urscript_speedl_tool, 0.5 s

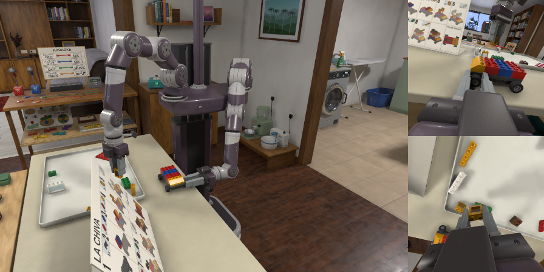R -341 555 897, -1 100 -1, -86 -1 51, 31. L -73 639 943, -89 -1 -46, -46 1 89, 27. Base. Camera 662, 0 41 91, 100 -1 0

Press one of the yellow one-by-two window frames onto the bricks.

speedl(in_tool([-0.221, -0.155, -0.012, -0.01, 0.00, 0.87]), a=5) # right
rq_move(254) # right
speedl(in_tool([0.000, 0.000, 0.000, 0.00, 0.00, 0.00]), a=5) # left
rq_move(255) # left
set_base([0.000, 0.000, 0.000])
